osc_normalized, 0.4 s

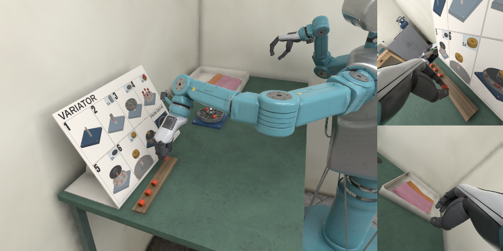R 533 -170 204, 34 5 -94, 93 15 35, 24, tips 15 27 124, 21 66 125, 4 66 125. L 483 638 65, 7 -2 -100, 25 -97 3, 2, tips 15 -33 124, 16 -57 125, 7 -44 66. Base. Camera -22 1084 565, 58 -64 -50, -74 -67 0

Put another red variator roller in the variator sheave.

[0.000, 0.000, 0.000, 0.000, 0.000, 0.000, 0.49, 0.000, 0.000, 0.000, 0.000, 0.000, 0.000, 0.000, 0.000, 0.000, 0.082, -0.259, 0.058, -0.045, -0.081, -0.369, 1.00, 0.000, 0.000, 0.000, 0.000, 0.000, 0.000, 0.001, -0.008, -0.016, 0.000, 0.000, 0.000]
